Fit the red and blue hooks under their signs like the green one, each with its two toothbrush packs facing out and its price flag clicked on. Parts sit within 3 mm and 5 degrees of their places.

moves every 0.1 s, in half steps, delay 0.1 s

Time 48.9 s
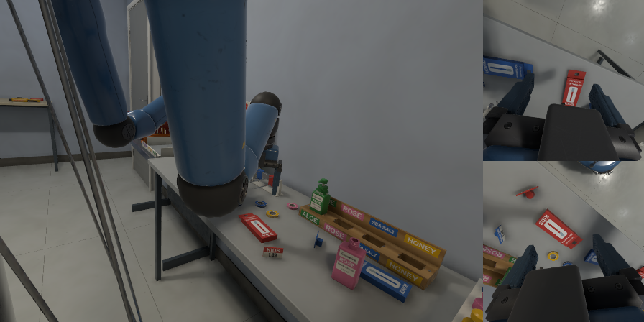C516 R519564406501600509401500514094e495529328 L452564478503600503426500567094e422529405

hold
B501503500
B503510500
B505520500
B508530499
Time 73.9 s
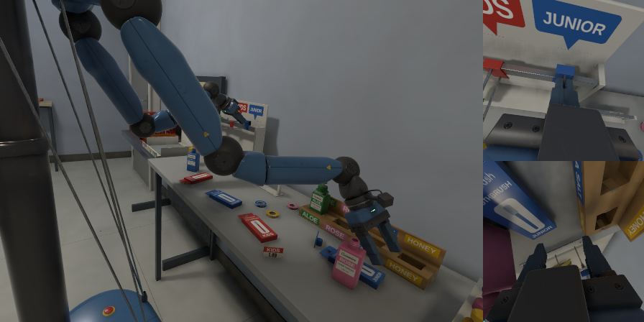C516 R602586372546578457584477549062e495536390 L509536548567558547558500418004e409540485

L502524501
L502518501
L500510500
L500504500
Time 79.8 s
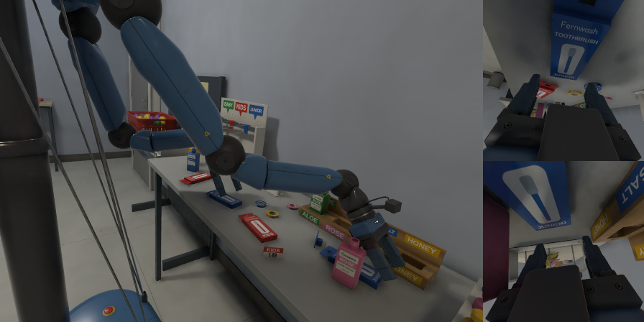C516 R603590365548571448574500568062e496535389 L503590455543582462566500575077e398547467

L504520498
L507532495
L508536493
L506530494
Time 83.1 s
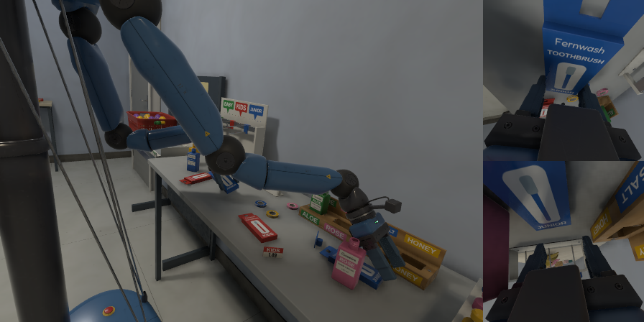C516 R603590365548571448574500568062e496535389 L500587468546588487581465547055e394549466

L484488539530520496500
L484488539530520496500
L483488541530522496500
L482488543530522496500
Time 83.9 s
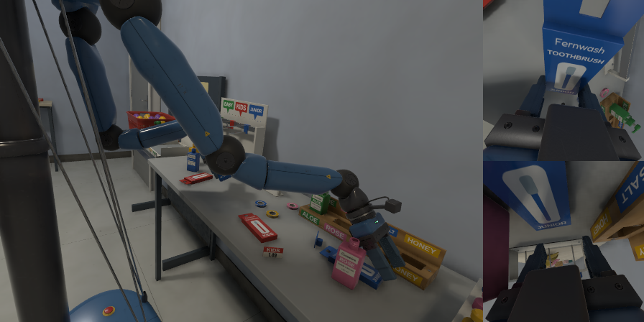C516 R603590365548571448574500568062e496535389 L493582487551585511586449498055e386551466

L484492544531520499500
L483492546531520499500
L483492546531520499500
L486492545530520501500
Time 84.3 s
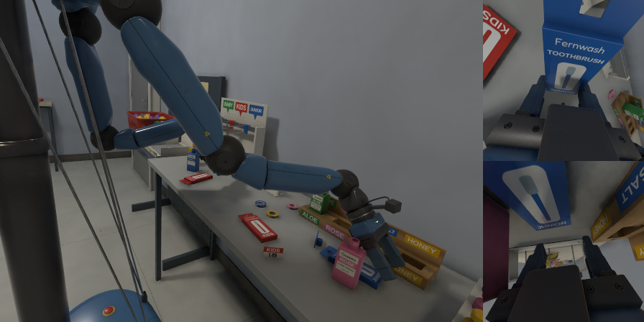C516 R603590365548571448574500568062e496535389 L489580497555581522583452472055e381551465

L488492546530520501500
L487494548531520502500
L487494548531520502500
L488494549531520502500
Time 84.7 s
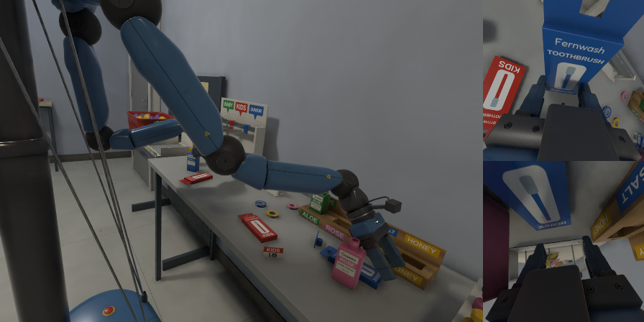C516 R603590365548571448574500568062e496535389 L486579508558575531577462449055e377552465

L490494550531520502500
L491494548531518502500
L495496548533518503500
L497496549533518503500
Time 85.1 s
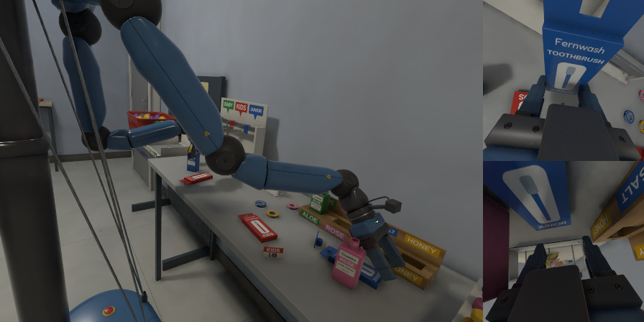C516 R603590365548571448574500568062e496535389 L484578518563567539568477430055e375552465

L497496549531516502500
L500496544529514503500
L502498533522510501500
L501496522515506502500
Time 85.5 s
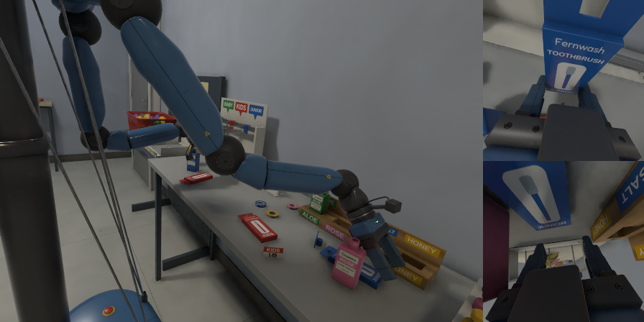C516 R603590365548571448574500568062e496535389 L484577529567559546559496419055e375552465

L499498509
L501498503503500499500
hold
hold
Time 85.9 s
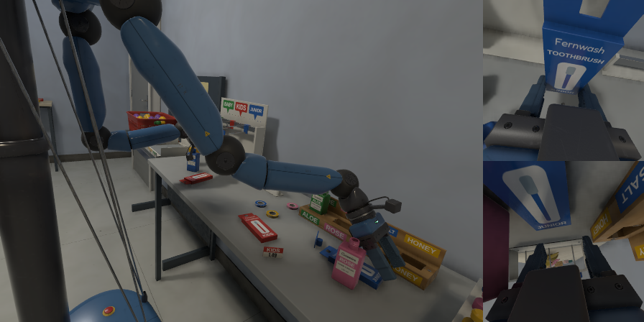C516 R603590365548571448574500568062e496535389 L485577531567557548558500418055e375552465

L505500503
L513500510
L524500518
L533502523
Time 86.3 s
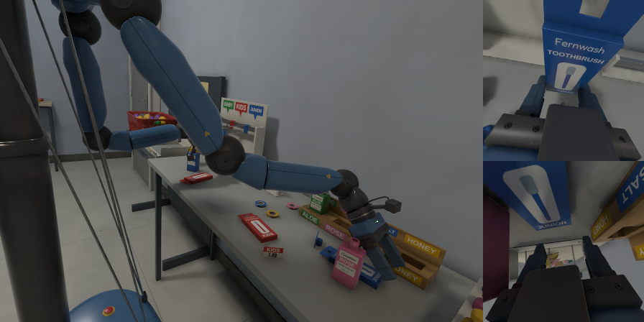C516 R603590365548571448574500568062e496535389 L487577532567556548558500418055e378551467

L534502524
L531504522
L529504521
L529502521
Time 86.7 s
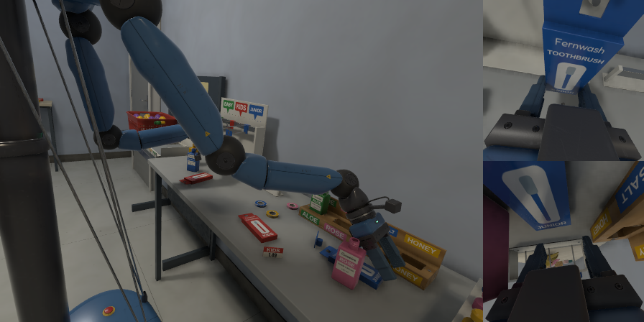C516 R603590365548571448574500568062e496535389 L494578538567557548558500418055e386550471

L531500522
L533500523
L533500523
L528502520
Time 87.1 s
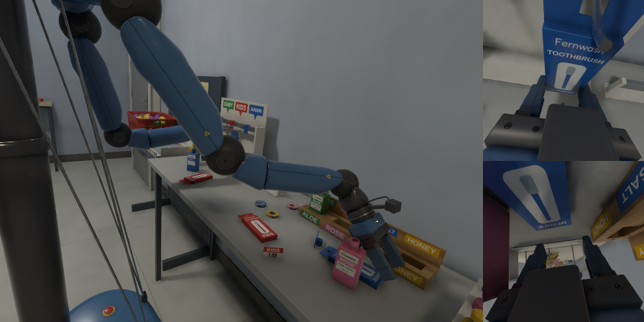C516 R603590365548571448574500568062e496535389 L501578543567557548558500418055e393548476

L518502513
L509500505
L502500501
hold
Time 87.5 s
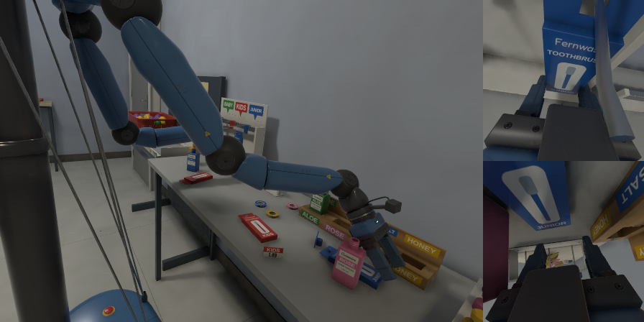C516 R603590365548571448574500568062e496535389 L505579545567557548558500418055e396547478

hold
L500500500500500500519
hold
hold
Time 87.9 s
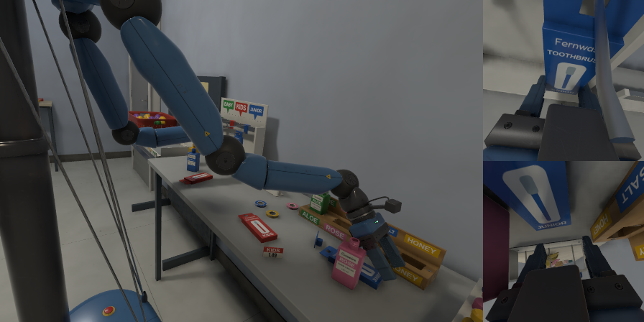C516 R603590365548571448574500568062e496535389 L505579545567556548558500418062e396547478

hold
hold
hold
L495500497
L486500492
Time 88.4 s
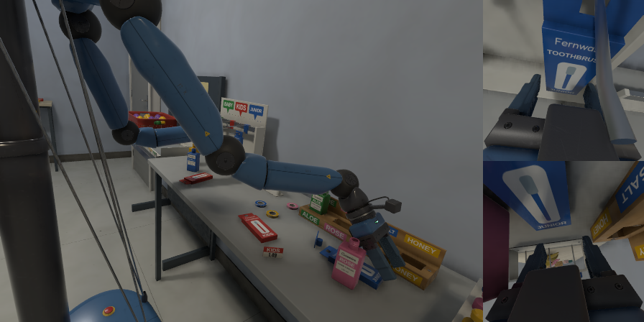C516 R603590365548571448574500568062e496535389 L505579545567556548558500418074e396547477

L471498481
L455496474498498499500
L438490479497496498500
L427482495498494496500
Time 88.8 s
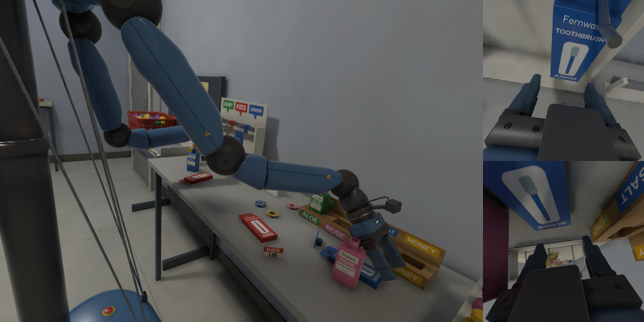C516 R603590365548571448574500568062e496535389 L495578541567557548559499419074e387550472

L419472513496490495500
L412466525493486496500
L409462533493482496500
L409460538495482497500
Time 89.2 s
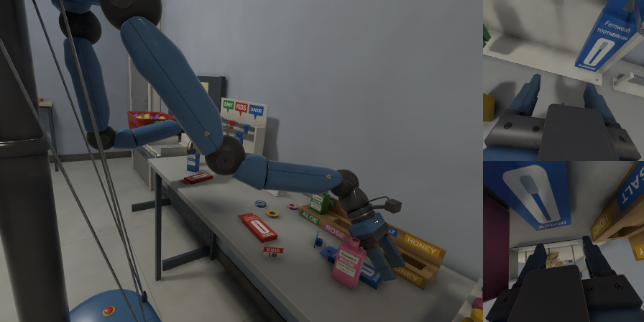C516 R603590365548571448574500568062e496535389 L476571545564557552567493426074e376552467

L410458541497482498500
L412458542499480502500
L411460543501480503500
L410460545502480504500
